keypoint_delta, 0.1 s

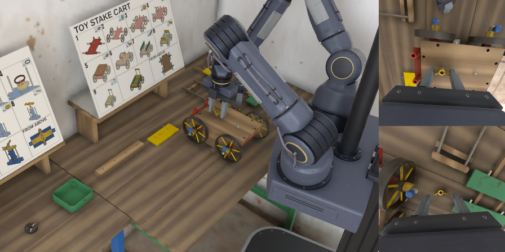R 252 1117 1515, 0 100 0, 21 0 98, 56. L 157 1060 1368, 0 100 0, 78 0 -62, 39. Base. Camera 1967, 4 64 77, 100 -6 0

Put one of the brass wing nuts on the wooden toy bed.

R500500500 L499503500465499519535499480 B500500500
